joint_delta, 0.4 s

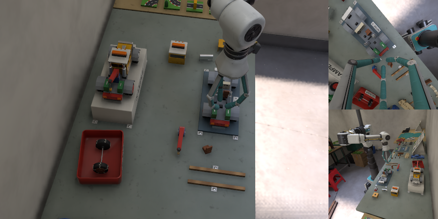R joints 103 50 -107 107 -87 80 115, 474 -174 139, 2 -1 -100, -52 85 -2, 20, tips 0 -16 200, 14 8 200, -14 9 199. Torso joints 364. Camera 372 553 1016, 22 -58 -79, -92 -39 3

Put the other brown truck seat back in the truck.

R447381487460478449689499t500500500i500500500m500500500 T498
